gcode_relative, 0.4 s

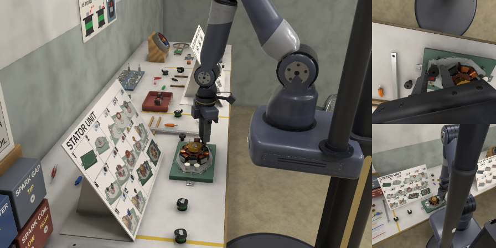R 328 -18 865, 0 0 -100, -54 84 0, 31. Base. Camera 148 1086 1483, 19 -87 -46, -97 -22 2

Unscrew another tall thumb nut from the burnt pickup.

G91 G1 X0.1 Y0.0 Z-0.1 A0.3 B-0.1 C-51.2 S30.6
